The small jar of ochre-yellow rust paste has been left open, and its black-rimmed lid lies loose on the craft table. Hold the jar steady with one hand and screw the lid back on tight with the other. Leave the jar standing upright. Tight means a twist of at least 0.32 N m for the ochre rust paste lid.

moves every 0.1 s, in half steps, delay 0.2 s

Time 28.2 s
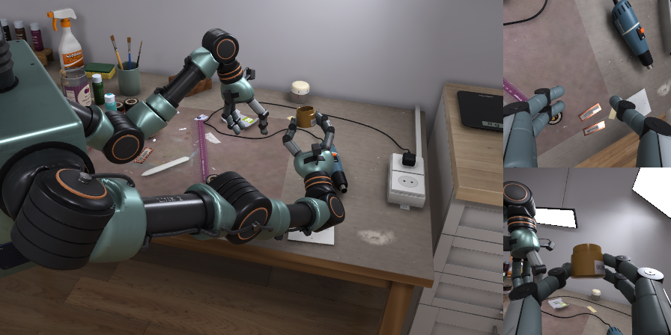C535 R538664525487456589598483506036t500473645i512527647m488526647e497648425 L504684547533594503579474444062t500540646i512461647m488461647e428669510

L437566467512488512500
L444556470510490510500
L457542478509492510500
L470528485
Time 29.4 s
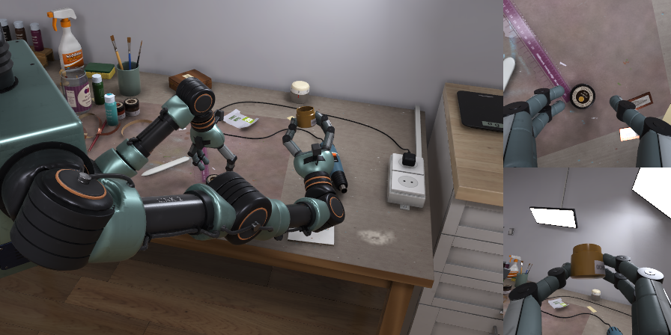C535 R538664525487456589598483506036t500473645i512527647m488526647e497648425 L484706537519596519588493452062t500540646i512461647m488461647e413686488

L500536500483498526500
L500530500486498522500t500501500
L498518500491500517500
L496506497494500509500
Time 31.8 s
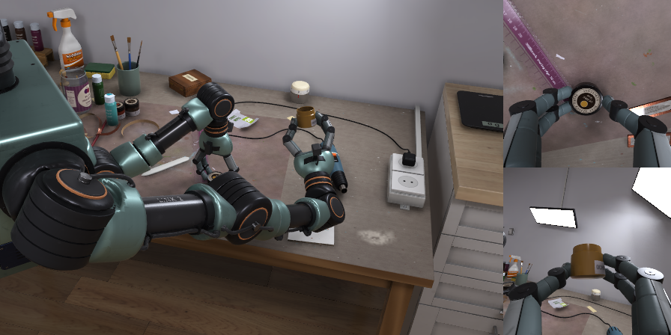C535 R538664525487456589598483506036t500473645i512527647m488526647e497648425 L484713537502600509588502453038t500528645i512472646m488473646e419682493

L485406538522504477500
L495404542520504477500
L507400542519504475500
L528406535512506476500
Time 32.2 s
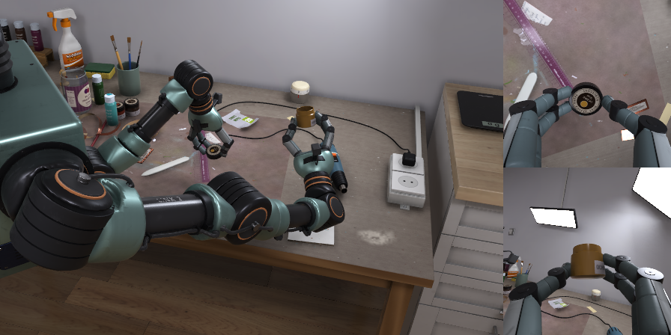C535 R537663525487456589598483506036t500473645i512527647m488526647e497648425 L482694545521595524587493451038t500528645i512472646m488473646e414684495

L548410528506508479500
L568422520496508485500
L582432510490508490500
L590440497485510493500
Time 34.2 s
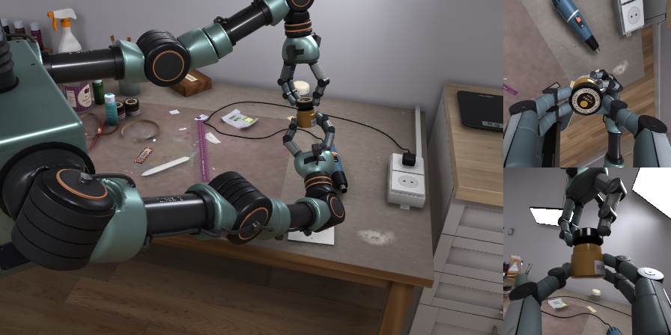C535 R538664525487456589598483506036t500473645i512527647m488526647e497647425 L536650529517597481577475441038t500528645i512472646m488473646e457618508

hold
hold
hold
L494498499
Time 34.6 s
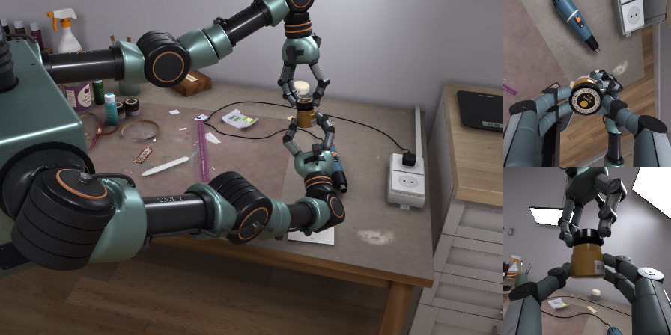C535 R538664525487456589598483506036t500473645i512527647m488526647e497648425 L536650529518597481577474441038t500528645i512472646m488473646e457619508

hold
L494500497
hold
hold
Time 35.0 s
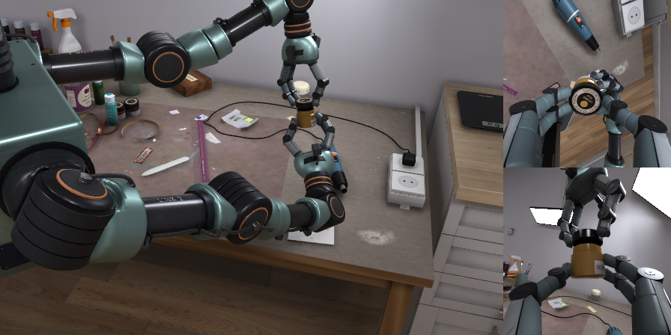C535 R538664525487456589598483506036t500473645i512527647m488526647e497648425 L536650529518597481577474441038t500528645i512472646m488473646e456619508

L497500495500500498500
L497506493501500496500
L497510493
L497510495500500498500
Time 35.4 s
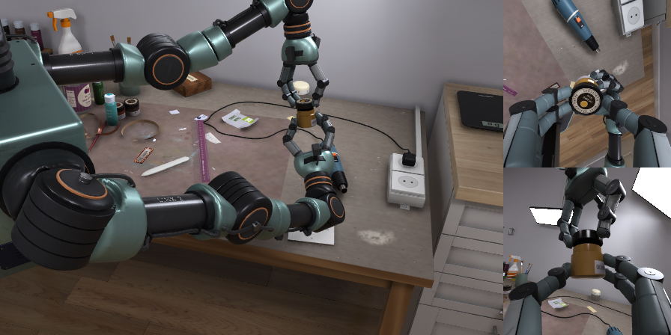C535 R538664525487456589598483506036t500473645i512527647m488526647e497648425 L536651529518596481577474441038t500528645i512472646m488473646e456620508

L499510496
L499508496500504498500
L497504495503522494500
L496500497508546491500
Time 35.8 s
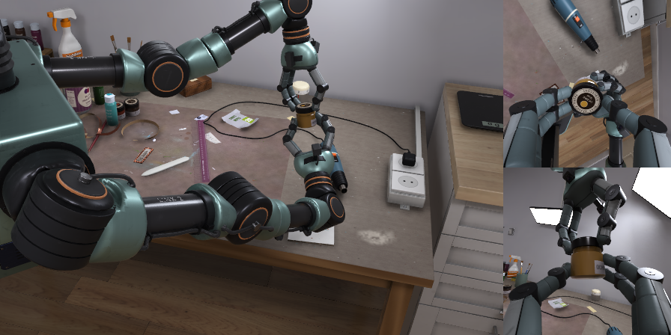C535 R538664525487456589598483506036t500473645i512527647m488526647e497648425 L536653528520596481576473441038t500528645i512472646m488473646e456624507

L496500497515576486500
L496498497518598481500
L496498497520612477500
L496498497520612477500
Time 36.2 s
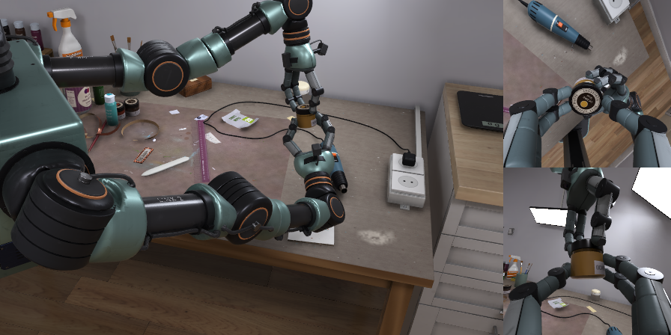C535 R538664525487456589598483506036t500473645i512527646m488526647e497648425 L536654528519596480553473420038t500528645i512472646m488473646e456624507

L496498497520614477500
L496498497520612477500
L496500497520614477500
L496500497520612477500
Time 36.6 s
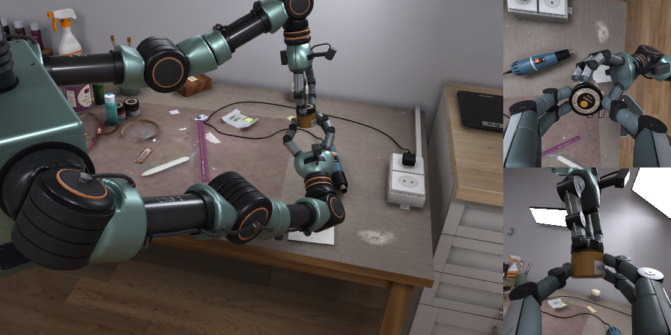C535 R538664525488456589598483506036t500473645i512527646m488526647e497648425 L536654528518596478463486408038t500528645i512472646m488473646e456622508

L496498497520614477500
L496498497520614477500
L496498497520614477500
L496498497520612477500
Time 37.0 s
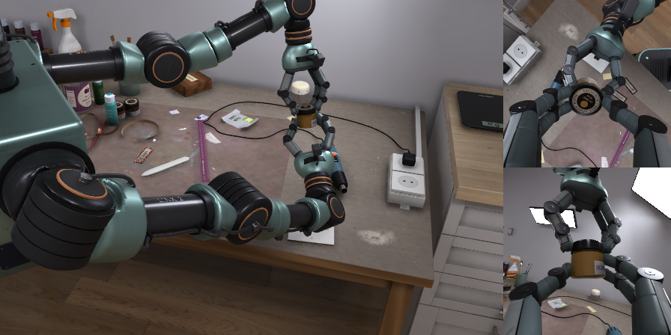C535 R538664525488456589598483506036t500473645i512527646m488526647e497648425 L536654528516596478407507463038t500528645i512472646m488473646e456619508

L497498495520610477500
L497498495520614477500
L497500495520612477500
L497498495520616477500
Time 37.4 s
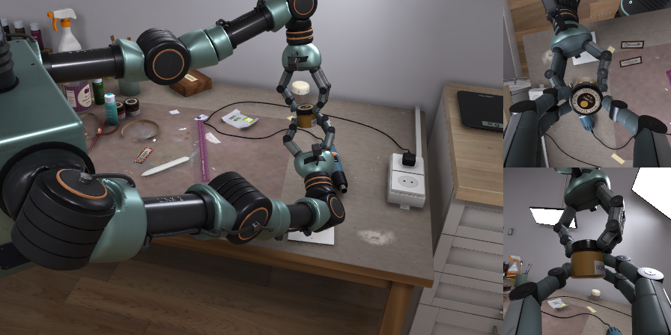C535 R538664525487456589598483506036t500473645i512526646m488526647e497648425 L536654528515597480412522543038t500528645i512472646m488473646e457617508

L497498495520614477500
L497498495520614477500
L495498495520614477500
L494498497520614477500
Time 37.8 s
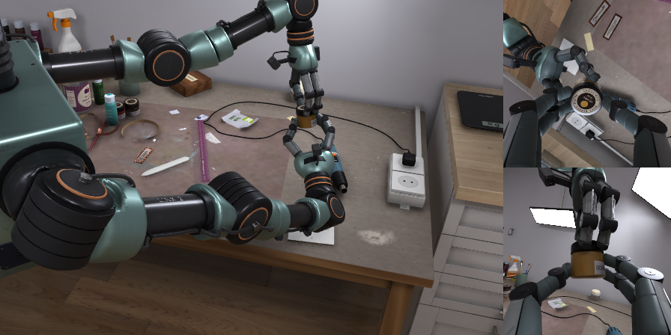C535 R538664525487456589598483506036t500473645i512526646m488526647e497648425 L536654528515597482476521595038t500528645i512472646m488473646e457618507

L494500497520614477500
L497498495520608479500
L497498495515588482500
L496498497513566486500
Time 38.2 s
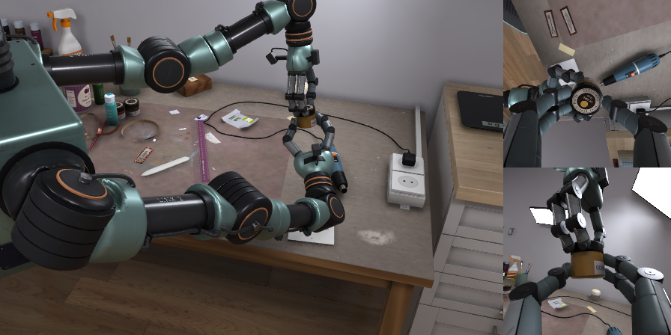C535 R538664525487456589598483506036t500473645i512526646m488526647e497648425 L536655528517597483556505583038t500528645i512472646m488473646e457621506

L494498497507538493500
hold
L496498497
hold
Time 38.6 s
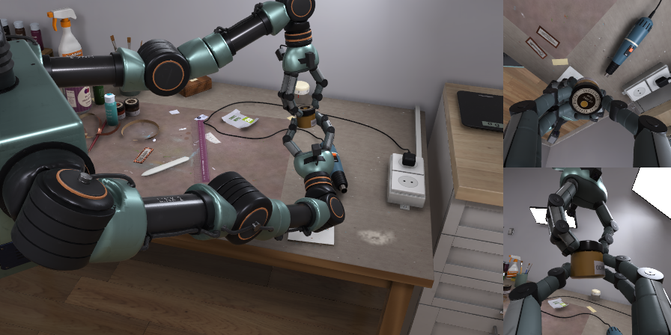C535 R538664525487456589598483506036t500473645i512526646m488526647e497648425 L536655528517597483584494554038t500528645i512472646m488473646e457623506

hold
Lt500488497i500510497m500509498
Lt500496499i500503499m500503499
Lt500501500i500499500m500499500
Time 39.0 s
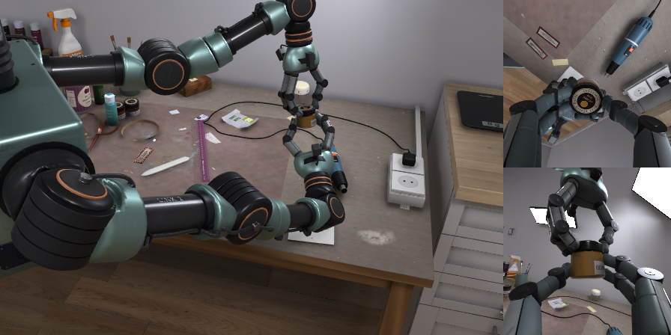C535 R538664525487456589598483506036t500473645i512526646m488526647e497648425 L536655528517597483584494554038t500528645i512472646m488473646e457622506

Lt500502500i500498500m500498500
Lt500503500i500497500m500497500
Lt500503500i500496500m500496500
hold
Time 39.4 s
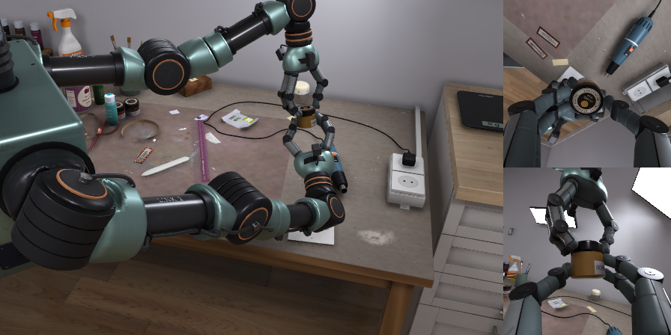C535 R538664525487456589598483506036t500473645i512526646m488526647e497648425 L536655528517597483584494554043t500531645i512471646m488471646e457622506

hold
L496498497500496500500t500501500m500498500
L496498497495480503500t500501500
L496498497493460507500
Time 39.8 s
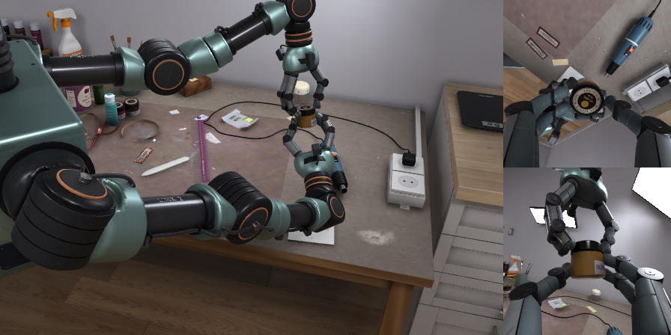C535 R538664525487456589598483506036t500473645i512526646m488526647e497648425 L536655528517597483584494554048t500533645i512468646m488468646e457622506

L496496499490436512500i500499500
L494498499485416516500t500501500
L494498497483406517500
L494498497482404519500
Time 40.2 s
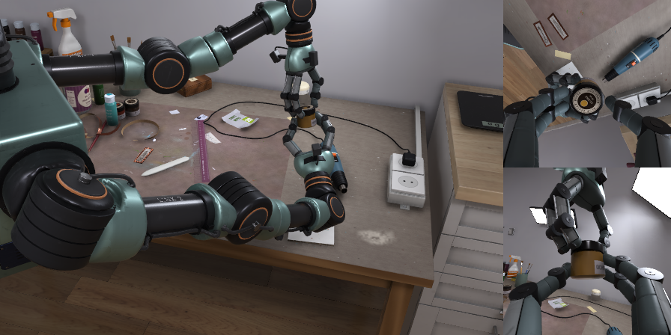C535 R538664525487456589598483506036t500473645i512526646m488526647e497648425 L536655528517597483560503580050t500534645i512467646m488467646e457622506

L496496499482404519500
L496496499482402519500
L494498497482404519500
L494498497482404519500
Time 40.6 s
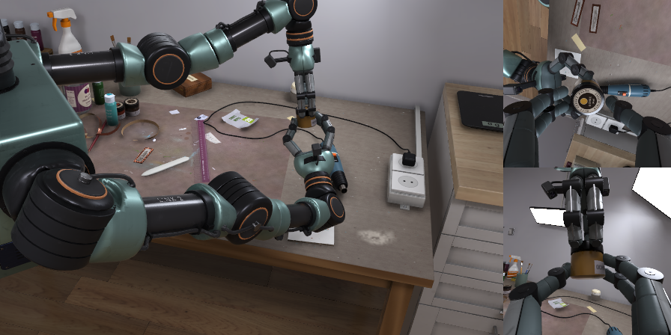C535 R538664525487456589598483506036t500473645i512526646m488526647e497648425 L536654528516597482493519598050t500534645i512467646m488467646e457619507

L494498497485404518500
L494498497485408518500
L494498497485424516500
L494496499490446510500
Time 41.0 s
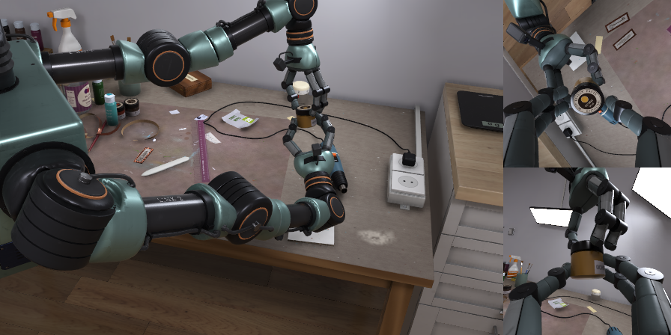C535 R538664525487456589598483506036t500473645i512526646m488526647e497648425 L536654529515597481436524573050t500534645i512467646m488467646e457618507

L494498497495470505500
L495500495498488502500
hold
hold
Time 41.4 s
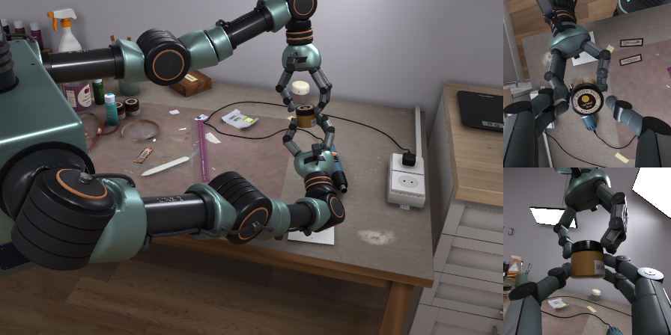C535 R538664525487456589598483506036t500473645i512526646m488526647e497648425 L536655528515597480410522538050t500534645i512467646m488467646e457617508

L494498499500500498500t500497500i500504500m500503500
L492498501498500498500t500496500i500505500m500504500
hold
Lt500496500i500505500m500504500
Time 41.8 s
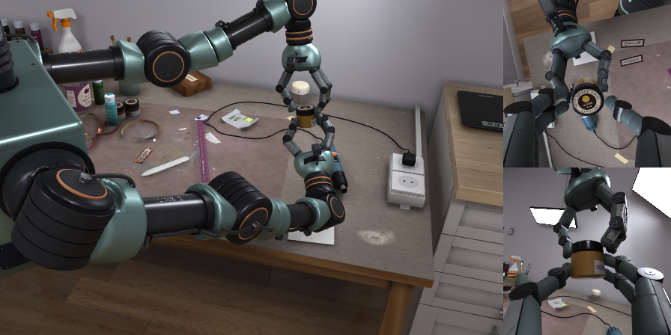C535 R538664525487456589598483506036t500473645i512526646m488526647e497648425 L536654529516597480410523537048t500533645i512468646m488468646e457618508

Lt500496500i500499500m500504500
Lt500496500i500499500m500499500
Lt500495499i500504499m500503499
L496500497500502498500t500485496i500513497m500512497
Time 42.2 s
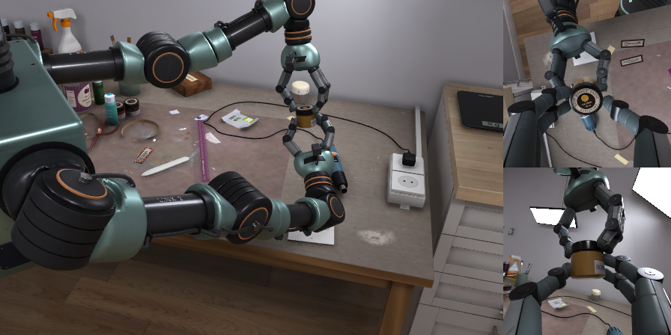C535 R538664525487456589598483506036t500473645i512526646m488526647e497648425 L536654529516596479410523537042t500530645i512470647m488471646e456619508

L496500497503514496500t500476491i500521494m500521494
L496498497505530493500t500474490i500522494m500522494
L496498497508550489500t500473490i500522494m500522494
L496498497511564486500
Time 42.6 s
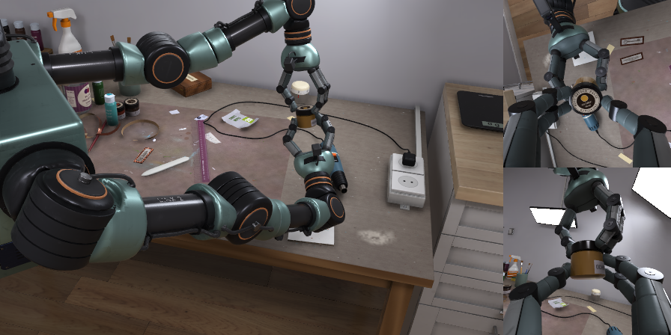C535 R538664525487456589598483506036t500473645i512526646m488526647e497648425 L536655529516596479413524543038t500527645i512472646m488472646e456619508

L496498497513570484500
L496498497513570484500
L494498497513572484500
L494498497513572484500
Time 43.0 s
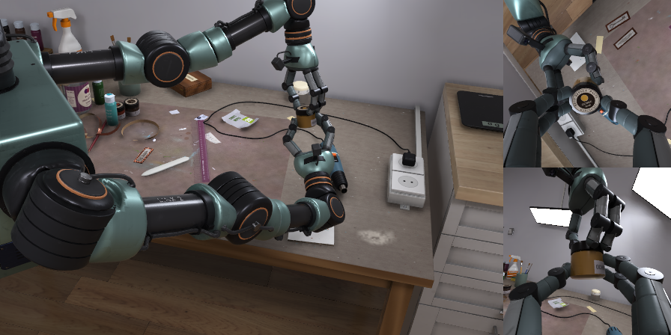C535 R538664525487456589598483506036t500473645i512526646m488526647e497648425 L536655529516596479444527578038t500527645i512472646m488472646e456619508

L496500497513572484500
L496500497513570486500
L496498497513572486500
L496498497513570484500
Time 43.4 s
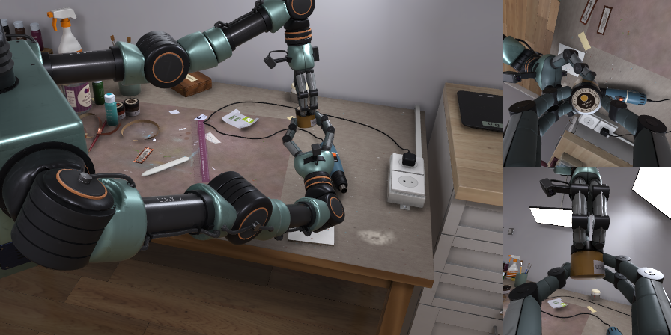C535 R538664525487456589598483505036t500473645i512526646m488526646e497648425 L536655529517596479493522597038t500527645i512472646m488473646e456619508

L494498497511558486500
Rt500526489i500482495 L494498497508544489500
L496498497505526495500
hold
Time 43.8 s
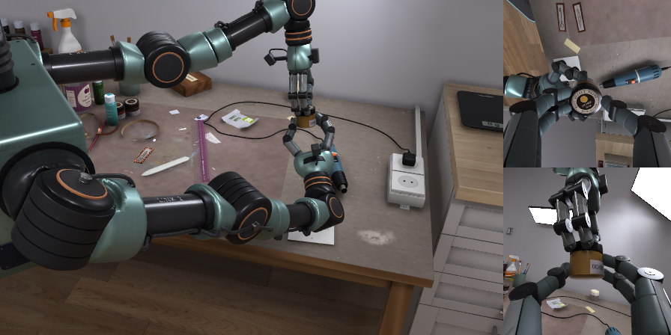C535 R538664526488455589598483504036t500472646i512525645m488524646e497648425 L536655529517596479537514592037t500527645i512472646m488473646e456619508

hold
hold
Rt500514496i500491499m500491498
Rt500500501i500499500m500499500
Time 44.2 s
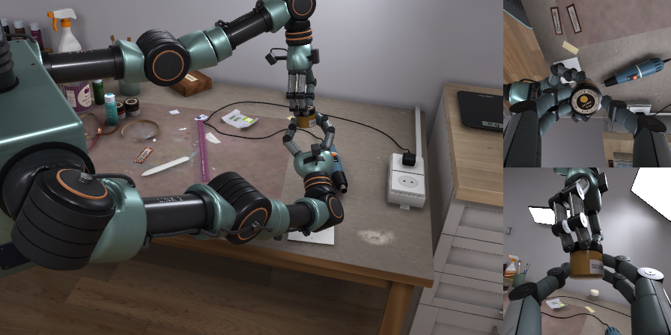C535 R538664526488455589598483504036t500472646i512525645m488524646e497648425 L536655529516596479543513590037t500527645i512472646m488473646e456618508

Rt500499500i500501500m500501500
Rt500498500i500502500m500503500
Rt500497499i500503500m500504500
Rt500493499i500508500m500509500
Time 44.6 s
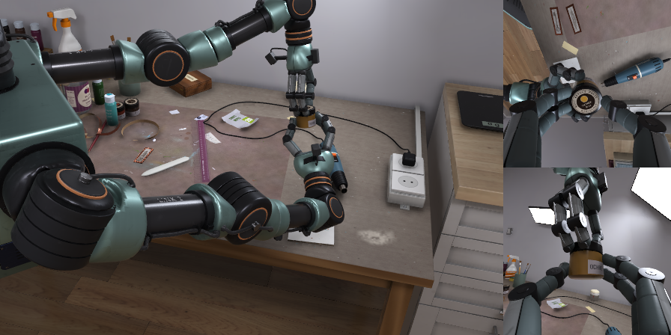C535 R538664526488455589598483505040t500469647i512526646m488526646e497648425 L536655529516596479543512589037t500527645i512472646m488472646e456618508

Rt500493499i500511500m500510500 L494496497
Ri500508501
Rt500498500i500504501m500504500
hold
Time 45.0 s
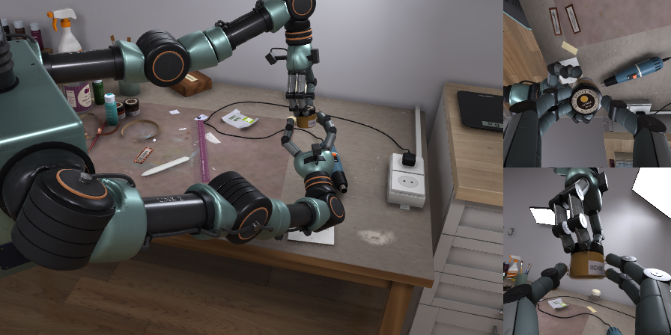C535 R538664525487456589598483506055t500463645i512535646m488535647e497648425 L536655529516596479544512589038t500527645i512472646m488472646e456618508

R495496495e489526492
R495498491e469564480
R495498483e460576473 L491500503500498500500
R496502473e477548478 L485504514497490504500
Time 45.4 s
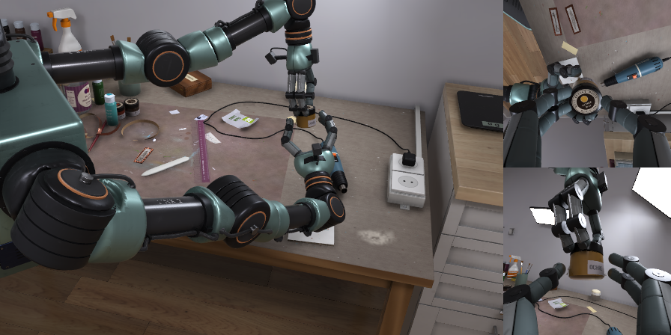C535 R538664525487456589598483506058t500461646i512537647m488537647e496649424 L536655529516596479544512589038t500527645i512472646m488472646e456618508

R501508468e493524481 L475510530497476508500
R503516456e494526475 L461518550494462511500
R504520450e491534468 L450526565493454515500
R503520448e493530468 L445526574493448515500
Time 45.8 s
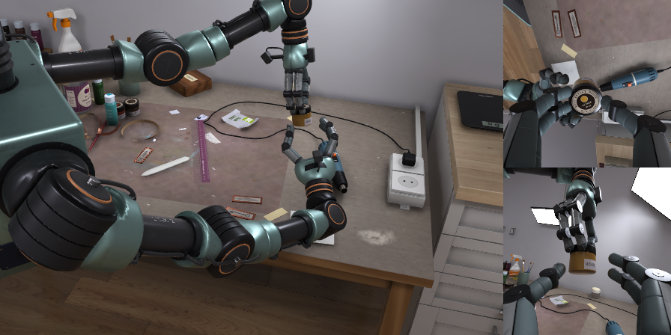C535 R538666520487456589598483506058t500461646i512537647m488537647e490662419 L533657534515597479533515593038t500527645i512472646m488472646e455619510

R502518454 L441528573493444515500
R502510466 L439530573493444515500
R500506478 L437530572493444515500
R498502487 L435530572495444515500
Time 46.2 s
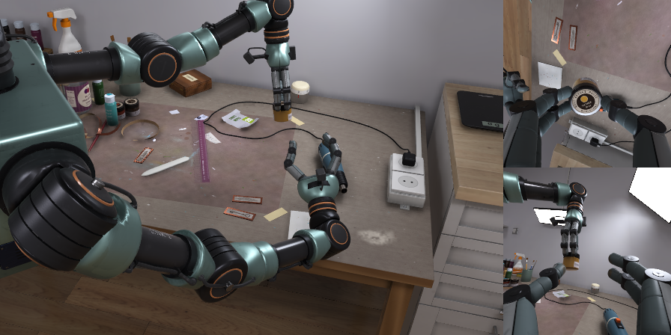C535 R539670511487456589598483506058t500461646i512537647m488537647e488669412 L524662548513597479498521598038t500527645i512472646m488472646e450624518

R497500491 L433530572496444513500
L431530569496444513500
L430528565498444514500
L428526563498444514500
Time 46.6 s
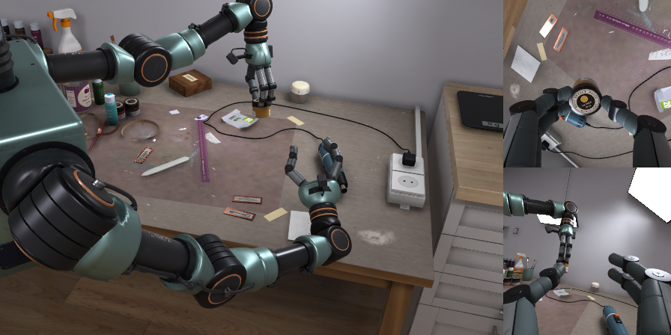C535 R540672508487456589598483506058t500461646i512537647m488537647e487671410 L509670566511597480453523585038t500527645i512472646m488472646e444628526

R498496498 L426528562498442512500
L422526562498442512500
L423526558500444512500
L422524556500444512500
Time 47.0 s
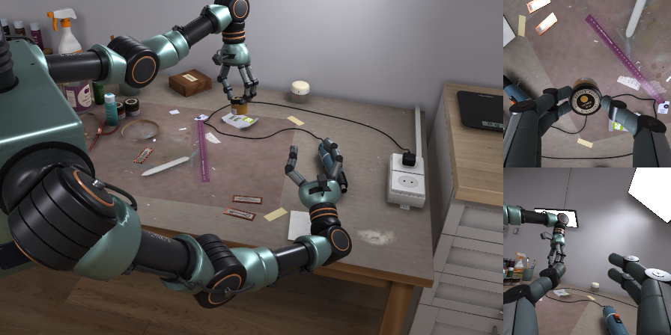C535 R540672508487456589598483506058t500461646i512537647m488537647e488670410 L494677580509598482420518557038t500527645i512472646m488472646e435632533

L420522553500444512500
L418522555500442512500
L416524553502442511500
L417522549502444511500
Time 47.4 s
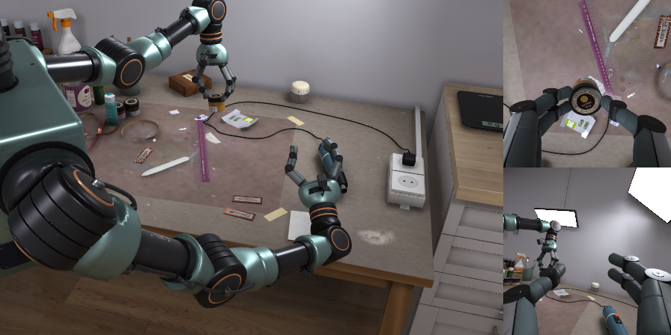C535 R540672509487456589598483506058t500461646i512537647m488537647e488670410 L478682593507599485403510520038t500527645i512472646m488472646e426636538

L417520547502444511500
L415520546503442509500
L415522544505442509500
L411520544507442509500
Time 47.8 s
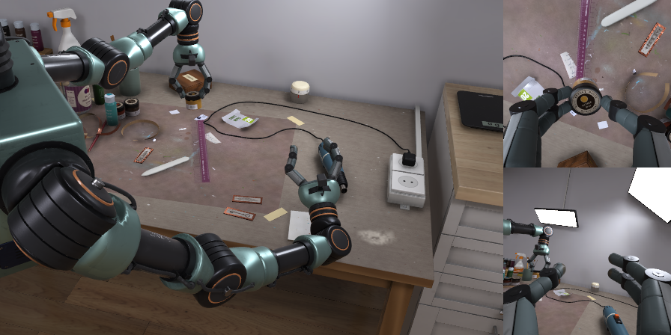C535 R540672509487456589598483506058t500461646i512537647m488537647e488670410 L462687603506599488401504483038t500527645i512472646m488472646e416639543

L414520540507444509500
L414520538507442509500
L417522536507444507500
L421526533507448507500
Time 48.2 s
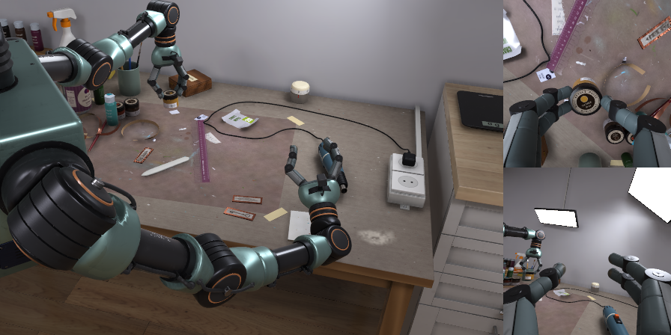C535 R540672509487456589598483506058t500461646i512537647m488537647e488670410 L442693614503600494420499440038t500527645i512472646m488472646e406641546

L435536525505456505500
L457544515506470503500
L479546505504486503500
L492538499
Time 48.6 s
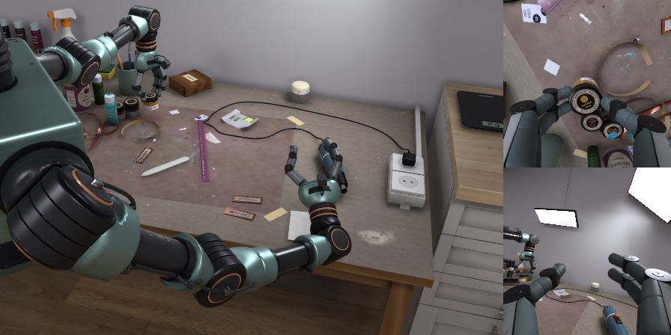C535 R540672509487456589598483506058t500461646i512537647m488537647e488670410 L427700622500600498446498416038t500527645i512472646m488472646e398641548

L499524496
L499512496
hold
L499500496
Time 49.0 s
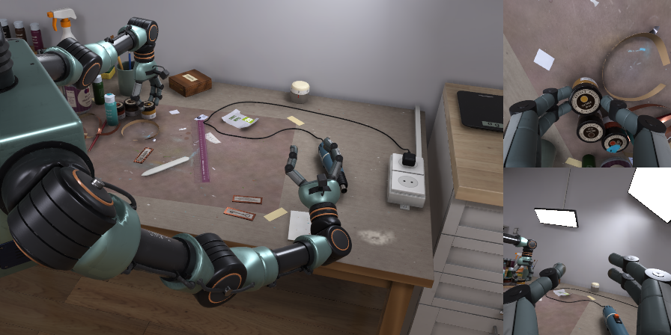C535 R540672509487456589598483506058t500461646i512537647m488537647e488670410 L425708622499600499449499414038t500527645i512472646m488472646e399642548

L499500496
hold
Lt500474490m500523492
hold
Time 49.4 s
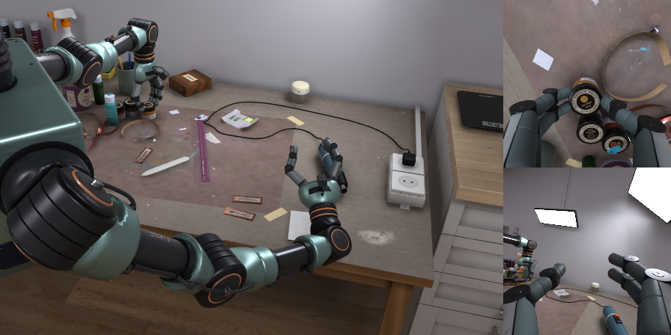C535 R540672508487456589598483506058t500461646i512537647m488537647e488670410 L425708622499600499449499414037t500527645i512472646m488472646e399641548

hold
R500498498
hold
hold
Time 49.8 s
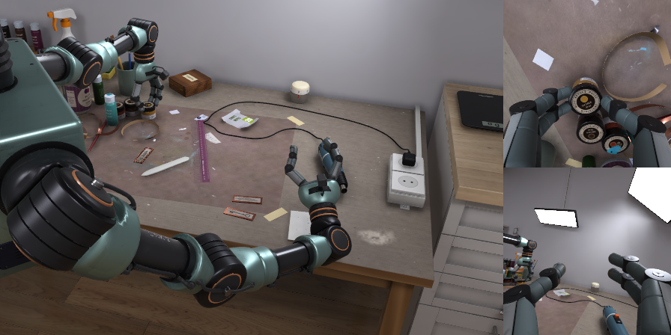C535 R540672509487456589598483506058t500461646i512537647m488537647e488670410 L425708622499600499449499414037t500527645i512472646m488472646e399641548

hold
Lt500484495i500513497m500514496
Lt500497500i500502500m500503500
Lt500501500i500499500m500499500
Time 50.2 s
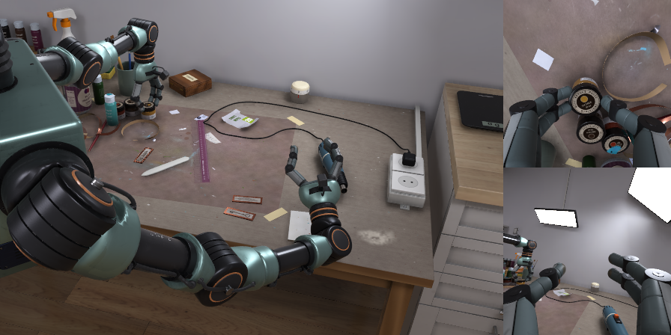C535 R540672509487456589598483506058t500461646i512537647m488537647e488670411 L425708622499600499449499414038t500527645i512472646m488472646e399641548

Lt500502500i500498500m500498500
Lt500503500i500497500m500497500
Lt500506500i500494500m500494500
Lt500509500i500492500m500492500
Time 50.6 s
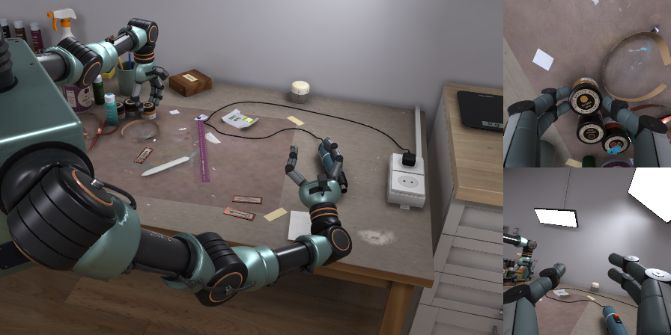C535 R540672509487456589598483506058t500461646i512537647m488537647e488670411 L425708622499600499449499414043t500529645i512470647m488470646e399641548

Lt500507500i500494500m500495500
Li500497500
hold
L499490496
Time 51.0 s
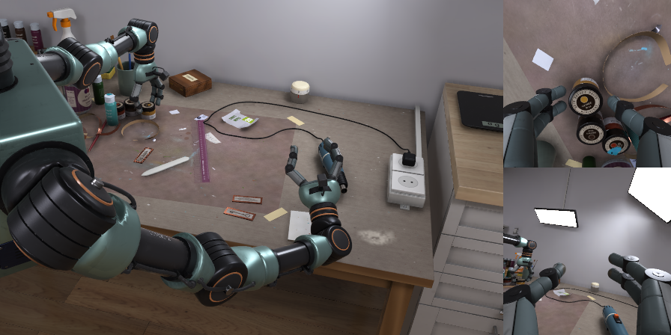C535 R540672509487456589598483506058t500461646i512537647m488537647e488670411 L425709622499600499449499414057t500537645i512463647m488463646e399642548

L499474496
L501456492
L506434487
L513426482
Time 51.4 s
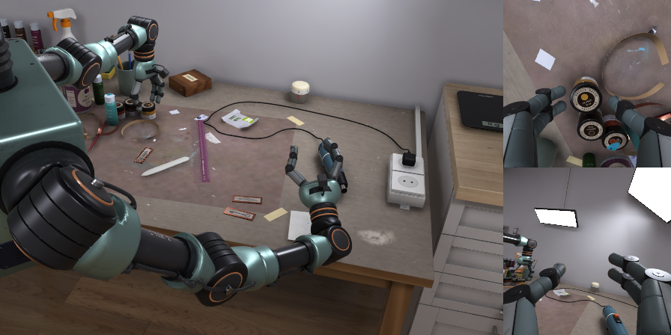C535 R540672509487456589598483506058t500461646i512537647m488537647e488670411 L425707622499600499449499414058t500538645i512463647m488463646e399642548

L516430480
L515446482
L511460486
L508472489
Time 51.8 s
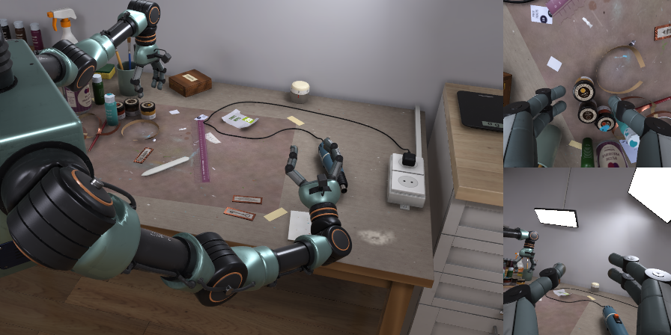C535 R540672509487456589598483506058t500461646i512537647m488537647e488670411 L428693620499600500449499414058t500538645i512463647m488463646e395643548

L503482492
L501490494
hold
hold
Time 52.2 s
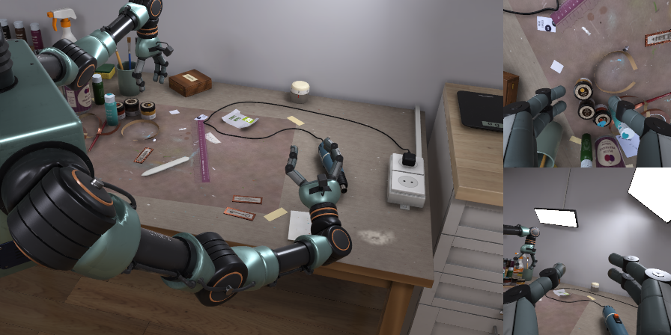C535 R540672509487456589598483506058t500461646i512537647m488537647e488670411 L430687618499600499449499414058t500538645i512463647m488463646e396643548

hold
hold
L501496496
L503496496
